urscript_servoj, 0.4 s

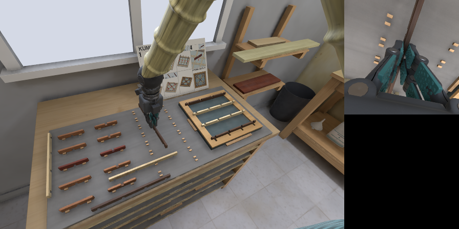R joints 140 -8 9 111 1 -28 14, 684 -89 83, 0 0 -100, -5 -100 0, 7. Torso joints 650. Base. Camera 268 131 621, 54 -43 -72, -55 -83 8
servoj([2.4458, -0.1483, 0.1542, 1.9350, 0.0253, -0.4970, 0.2388])
rq_move(238)
set_torso([0.650])
set_base([0.000, 0.000, 0.0000])

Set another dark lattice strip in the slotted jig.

servoj([2.5164, -0.0337, 0.0635, 2.0380, -0.0193, -0.4822, 0.1694])
rq_move(254)
set_base([0.000, 0.000, 0.0004])
